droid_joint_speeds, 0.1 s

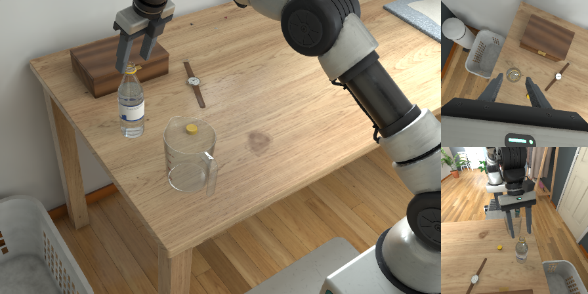R joints -13 52 3 52 -3 59 2, 737 180 234, 30 7 -95, 24 -97 0, 64. Torso joints 190. Camera -149 636 946, 54 -46 -70, -58 -81 8

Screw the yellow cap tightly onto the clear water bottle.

[-0.01, 0.20, 0.00, -0.14, 0.00, -0.06, 0.00, 0.50, 0.000]
